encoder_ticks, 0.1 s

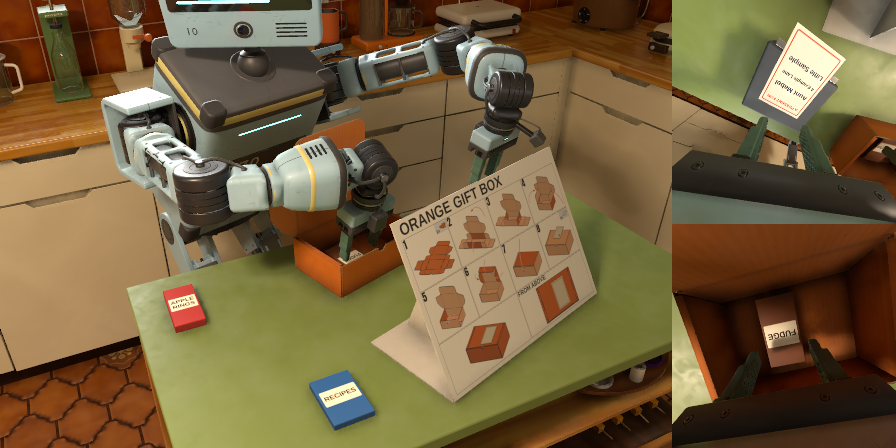R joints 122 14 -91 85 106 -93 -108, 479 -18 57, -22 1 -98, 0 100 1, 67. L joints 142 41 -110 80 -65 99 38, 541 290 136, -21 -1 -98, 3 -100 0, 45. Torso joints 385. Base. Camera 1282 -754 762, -66 55 -51, 65 76 -2
3441,2206,1012,3019,3253,985,819,67,3666,2514,796,2960,1314,3172,2481,45,385,0,0,2048

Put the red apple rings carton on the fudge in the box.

3496,2213,1038,3013,3302,940,823,67,3668,2514,797,2960,1315,3173,2482,45,384,0,0,2048
